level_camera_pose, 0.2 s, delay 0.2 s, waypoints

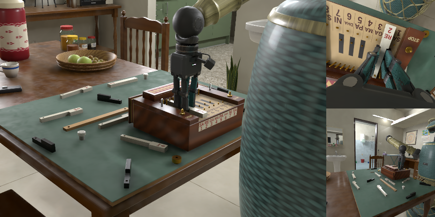R 74 383 1043, 1 100 1, -70 1 -72, 17. Base. Camera 508, 1 36 93, 100 -3 0
R519596511501600501430501428017 B500500500

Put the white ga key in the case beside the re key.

R519596511501600500430500429017
